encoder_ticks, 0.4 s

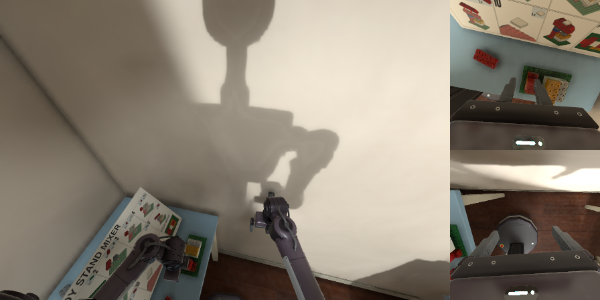R joints -4 1 -15 98 6 -93 9, 420 -140 147, 0 0 -100, 0 -100 0, 110. L joints -22 24 -13 110 -64 -80 -3, 259 211 108, 0 14 -99, 100 2 0, 37. Torso joints 916. Base. Camera 136 8 873, 73 8 -68, 10 -99 0
2004,2064,1874,3158,2121,985,2150,110,1802,2322,1897,3301,1315,1138,2010,37,916,0,0,2048

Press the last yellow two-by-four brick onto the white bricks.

2006,2064,1874,3155,2121,985,2150,110,1554,2619,1857,3445,1606,1328,2119,37,916,0,0,2048
